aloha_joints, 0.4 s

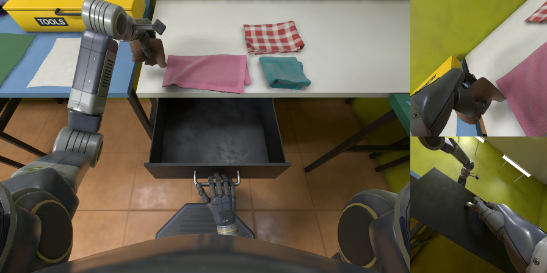R joints 17 -44 -24 71 -14 75 -10, 258 -27 653, 92 15 -35, 34 7 94, 0, tips 65 95 80, 23 80 105, 5 84 111, -13 78 106, -32 69 91. L joints 23 52 -35 84 22 -80 14, 648 181 867, 17 -2 -98, -98 9 -17, 24, tips 16 -27 124, 21 -65 125, 4 -65 126, -13 -60 122, -27 -61 109. Torso joints 443. Base. Head 0 62. Camera 98 1 1285, 47 0 -88, 0 -100 0
[0.393, 0.912, -0.613, 1.463, 0.377, -1.389, 0.239, 0.25, 0.016, -0.027, 0.124, 0.021, -0.065, 0.125, 0.004, -0.065, 0.126, -0.013, -0.060, 0.122, -0.027, -0.061, 0.109, 0.295, -0.772, -0.411, 1.244, -0.243, 1.303, -0.177, 0.00, 0.065, 0.095, 0.080, 0.023, 0.080, 0.105, 0.005, 0.084, 0.111, -0.013, 0.078, 0.106, -0.032, 0.069, 0.091, 0.443, 0.000, 0.000, 0.000, -0.001, 1.083]

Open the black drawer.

[0.393, 0.911, -0.613, 1.466, 0.376, -1.390, 0.240, 0.22, 0.015, -0.028, 0.124, 0.021, -0.064, 0.125, 0.004, -0.065, 0.126, -0.012, -0.059, 0.122, -0.027, -0.061, 0.109, 0.254, -0.781, -0.422, 1.191, -0.182, 1.383, -0.220, 0.00, 0.065, 0.095, 0.080, 0.023, 0.080, 0.105, 0.004, 0.085, 0.112, -0.013, 0.079, 0.106, -0.032, 0.063, 0.089, 0.443, 0.000, 0.000, 0.000, -0.001, 1.081]
